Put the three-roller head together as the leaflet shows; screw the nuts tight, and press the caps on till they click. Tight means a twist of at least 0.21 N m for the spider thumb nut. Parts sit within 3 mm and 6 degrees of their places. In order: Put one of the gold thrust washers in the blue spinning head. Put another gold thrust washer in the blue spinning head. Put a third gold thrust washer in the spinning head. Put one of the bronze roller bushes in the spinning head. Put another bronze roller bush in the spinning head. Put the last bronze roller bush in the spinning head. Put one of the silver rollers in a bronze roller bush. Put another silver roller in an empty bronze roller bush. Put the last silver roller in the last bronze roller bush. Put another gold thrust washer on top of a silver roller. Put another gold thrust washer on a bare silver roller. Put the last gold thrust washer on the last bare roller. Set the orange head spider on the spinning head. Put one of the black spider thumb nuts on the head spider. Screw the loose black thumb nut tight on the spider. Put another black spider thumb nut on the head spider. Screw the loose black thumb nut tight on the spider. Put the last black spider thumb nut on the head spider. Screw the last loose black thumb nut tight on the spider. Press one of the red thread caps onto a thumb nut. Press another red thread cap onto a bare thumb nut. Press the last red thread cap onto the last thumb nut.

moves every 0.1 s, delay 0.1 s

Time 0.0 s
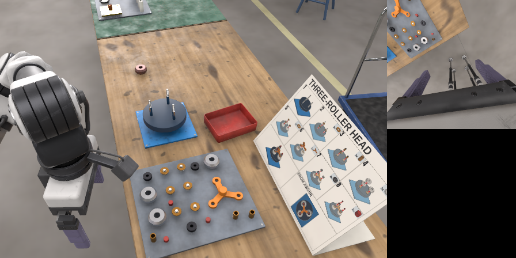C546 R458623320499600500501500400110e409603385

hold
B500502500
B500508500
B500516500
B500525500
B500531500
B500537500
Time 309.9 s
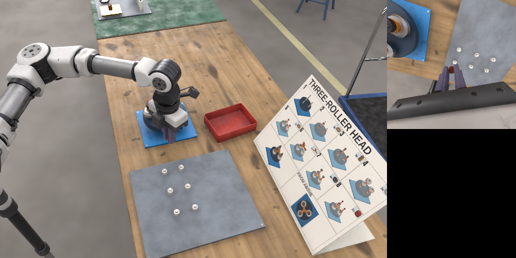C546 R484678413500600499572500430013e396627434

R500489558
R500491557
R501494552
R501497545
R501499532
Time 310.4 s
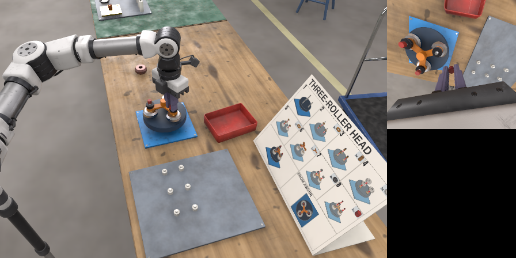C546 R484673441500600499572499430013e395626434

R500499521
R500499510
R500500504
hold
hold
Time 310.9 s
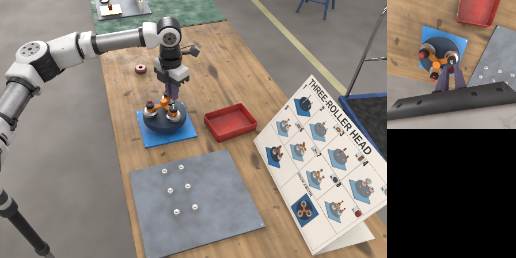C546 R485672451500600500572500430013e397626434

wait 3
R500508499
R500515499
R500518500
R501515500
R500512500
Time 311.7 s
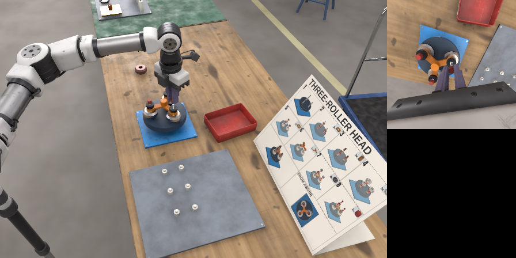C546 R485677451500600500572500430013e397628434

R500509500
R500507501
R500506500
R500506500
R500506500
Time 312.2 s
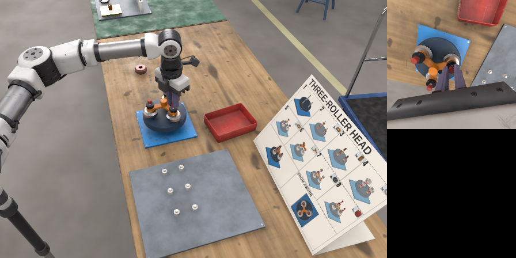C546 R485682451500600500572500430013e396630434

R500506500
hold
hold
R500503500
R500500500499500500515
R500500500499500500510
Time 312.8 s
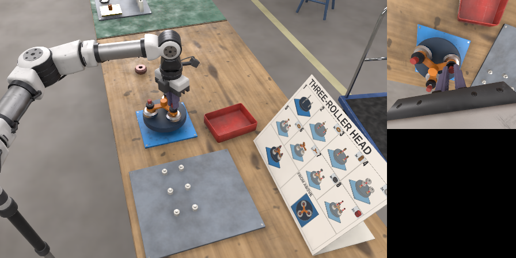C546 R485682451500600500572500430013e396631434

R500500500500500500500
hold
hold
hold
R500498500
R499491499
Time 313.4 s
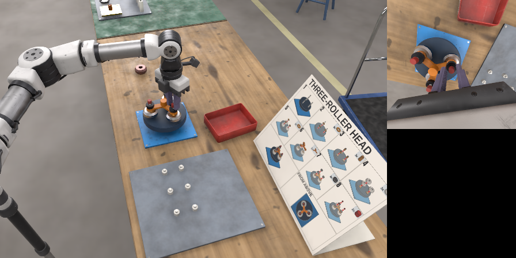C546 R485682451500600500572500430023e396631434

R498481497
R490471490
R481466481500500500540
R472468471500500500540
R468472466500500501540
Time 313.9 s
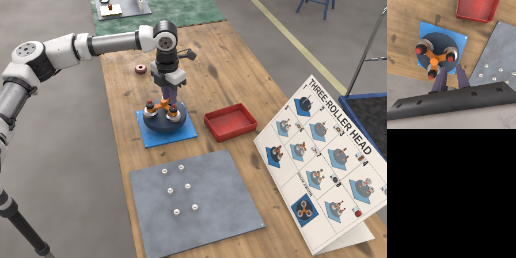C546 R481672447501600500572500430023e392625434

R468478467499500501540
R473482472499500500536e474486497
R480488479e479482495
R487492486e486483495
R493497493
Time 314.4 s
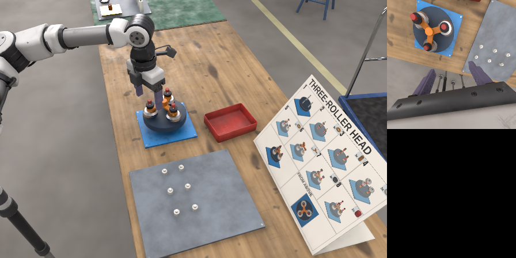C546 R467661433501600500572500430080e378618433

hold
R500500500
hold
hold
hold
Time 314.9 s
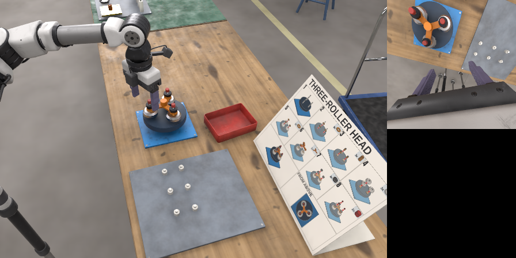C546 R466660431500600500572499430080e376616432

hold
hold
hold
hold
hold
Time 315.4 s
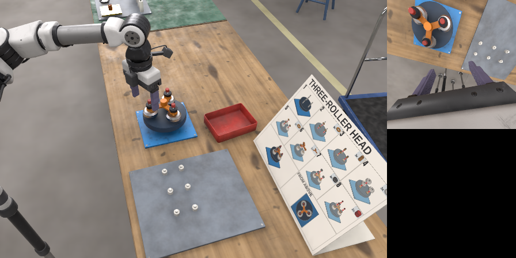C546 R466660431500600499572499430080e376616432

done
